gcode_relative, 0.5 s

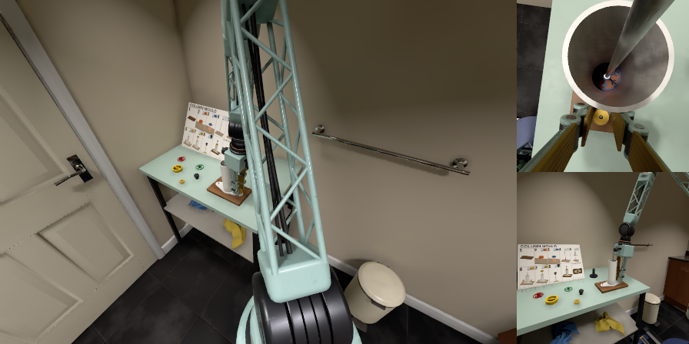R 483 -416 54, 11 1 -99, 1 -100 0, 31. Camera 26 137 740, 41 -66 -63, -85 -53 0

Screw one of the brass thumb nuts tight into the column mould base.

G91 G1 X-28.5 Y-1.4 Z0.3 A0.0 B0.0 C0.0 S30.5
